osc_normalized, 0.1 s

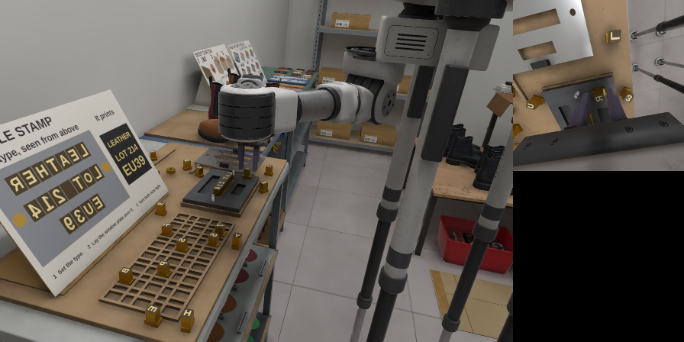R 530 -48 71, 0 1 -100, -100 -2 0, 29. Base. Camera 268 891 502, 22 -88 -42, -96 -27 6

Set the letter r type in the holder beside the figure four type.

[0.001, 0.001, -0.018, -0.006, 0.001, -0.007, 0.47, 0.000, 0.000, 0.000]
